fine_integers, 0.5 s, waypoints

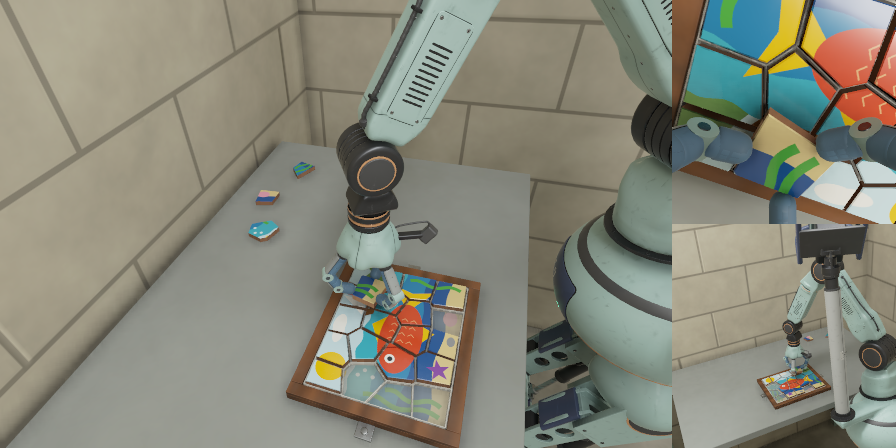R 373 177 47, 1 0 -100, 10 99 0, 44, tips 0 -30 133, 27 14 133, -26 14 133. Base. Camera 239 625 580, 29 -71 -64, -94 -34 -5
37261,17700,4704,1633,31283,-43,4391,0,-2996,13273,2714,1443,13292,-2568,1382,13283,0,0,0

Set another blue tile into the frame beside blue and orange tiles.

27658,28730,4350,-1059,31420,26,2912,0,-2795,13173,1814,1231,12891,-1573,1069,12870,4,-3,1
